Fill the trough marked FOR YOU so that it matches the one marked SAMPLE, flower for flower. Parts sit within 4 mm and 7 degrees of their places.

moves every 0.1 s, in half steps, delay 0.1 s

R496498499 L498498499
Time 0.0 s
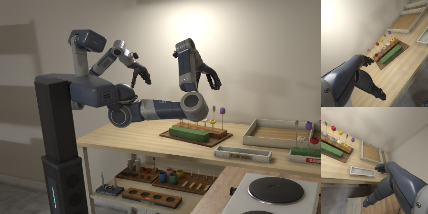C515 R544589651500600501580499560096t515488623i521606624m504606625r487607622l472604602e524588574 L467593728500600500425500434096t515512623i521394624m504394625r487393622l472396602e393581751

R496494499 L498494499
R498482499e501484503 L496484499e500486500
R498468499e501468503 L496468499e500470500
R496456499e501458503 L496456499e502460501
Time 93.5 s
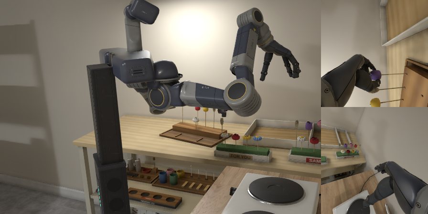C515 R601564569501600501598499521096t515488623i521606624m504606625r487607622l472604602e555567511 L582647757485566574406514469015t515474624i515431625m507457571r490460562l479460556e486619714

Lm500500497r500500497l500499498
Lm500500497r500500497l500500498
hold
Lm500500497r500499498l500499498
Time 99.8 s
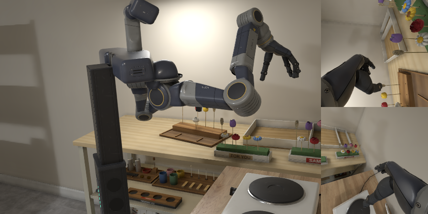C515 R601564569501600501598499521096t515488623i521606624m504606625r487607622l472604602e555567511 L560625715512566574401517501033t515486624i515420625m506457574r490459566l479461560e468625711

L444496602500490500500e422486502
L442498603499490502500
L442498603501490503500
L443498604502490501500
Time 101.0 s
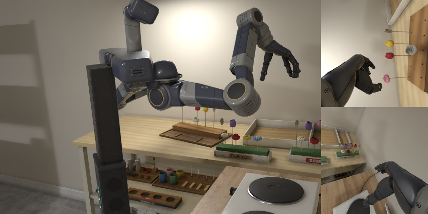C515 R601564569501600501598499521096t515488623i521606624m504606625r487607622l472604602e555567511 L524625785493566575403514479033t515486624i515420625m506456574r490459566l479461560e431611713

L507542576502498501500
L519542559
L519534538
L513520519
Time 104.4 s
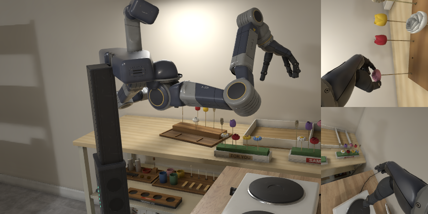C515 R601564569501600501598499521096t515488623i521606624m504606625r487607622l472604602e555567511 L526642807492565576404514477021t515478625i515427625m506457574r490459565l479461559e441609719

Lt501488498i501512498m500500497r500500497l501500497
Lm501500497r500500497
Lm501500497l501499498
Lt501488497m500500497r500500497l500500498
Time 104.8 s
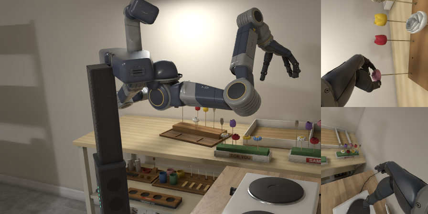C515 R601564569501600501598499521096t515488623i521606624m504606625r487607622l472604602e555567511 L526642807492565576404514477020t515478625i515428625m506457570r490459561l479460556e441609719

hold
Lm500500497r499499497l500500498
hold
Lm500500497l500499498
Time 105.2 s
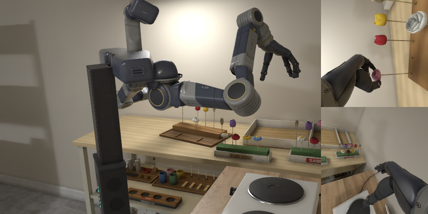C515 R601564569501600501598499521096t515488623i521606624m504606625r487607622l472604602e555567511 L526642807492565576404514477020t515477624i515428625m506456566r490459558l479460553e441609719

L496498499
Lm500499498r500499499l500499499
hold
hold
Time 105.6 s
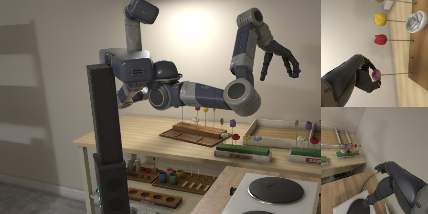C515 R601564569501600501598499521096t515488623i521606624m504606625r487607622l472604602e555567511 L526642807492565576404514477020t515477624i515428625m506456563r490458557l478459551e441609719

L491486495501500496500
L485472495501500492500
L489458496501500492500
L491448495
L481454481
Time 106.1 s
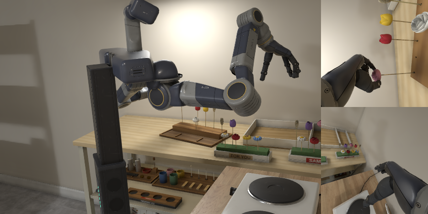C515 R601564569501600501598499521096t515488623i521606624m504606625r487607622l472604602e555567511 L524637806495565576404518477021t515477624i515428625m507455563r490458557l478459551e438608718

L471468465
L469482465
L473492468
L476498471
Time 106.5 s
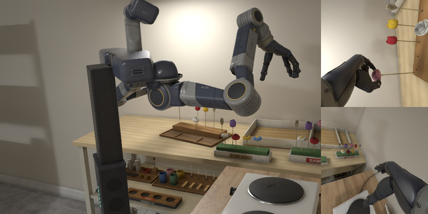C515 R601564569501600501598499521096t515488623i521606624m504606625r487607622l472604602e555567511 L519630801495565576404519477021t515477624i515428625m507455563r490458557l478459551e431607715

L476498471e485520474
L481492473e515568454
L479494466e548610429
L483500442e556608417
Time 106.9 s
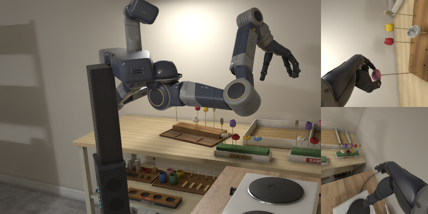C515 R601564569501600501598499521096t515488623i521606624m504606625r487607622l472604602e555567511 L514629795495565576404519477021t515477624i515428625m507456563r490458557l478459551e429615707

L499498424e562590417
L536496415502502501500e582574428
L569498411500506500500e593558440
L582500409e581540452
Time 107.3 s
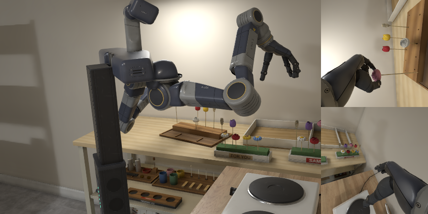C515 R601564569501600501598499521096t515488623i521606624m504606625r487607622l472604602e555567511 L516629779496565576404519479021t515477624i515428625m507456563r490458557l478459551e444636689

L584500409499504502500e555522467
L583498411500504500500e537510484
L583498411500506500500
L583498411500506500500
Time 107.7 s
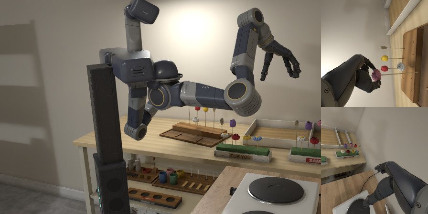C515 R601564569501600501598499521096t515488623i521606624m504606625r487607622l472604602e555567511 L535629759498565576403518482021t515477624i515428625m507456563r490458557l478459551e458642681

L583500411500506500500
L583500411500506500500
L585500412500506500500
L585498412e555482545
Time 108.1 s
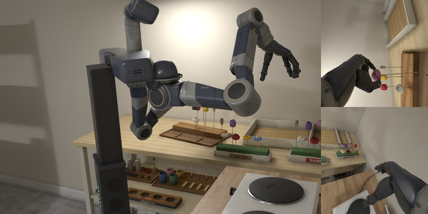C515 R601564569501600501598499521096t515488623i521606624m504606625r487607622l472604602e555567511 L554629739501565576403518486021t515477624i515428625m507456563r490458557l478459551e465642684

L583498411501504498500e566476544
L583500413500506500500
L583500413498506499500
L583498411498506499500
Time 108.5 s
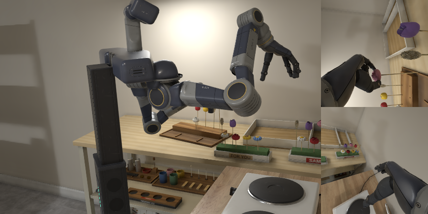C515 R601564569501600501598499521096t515488623i521606624m504606625r487607622l472604602e555567511 L574629720504565576402518489021t515477624i515428625m507456563r490458557l478459551e480637693

L581498411500506500500
L575498411501506498500t500489498m500499500r500499499
L561500410501506498500e575468482
L528502412
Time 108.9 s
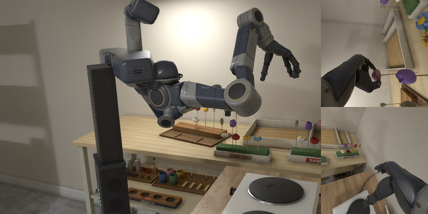C515 R601564569501600501598499521096t515488623i521606624m504606625r487607622l472604602e555567511 L592629700507565576402518493021t515477624i515428625m507455563r490458556l478459551e499630692

L499502420
L482502438498502499500
L481502462
L488502486
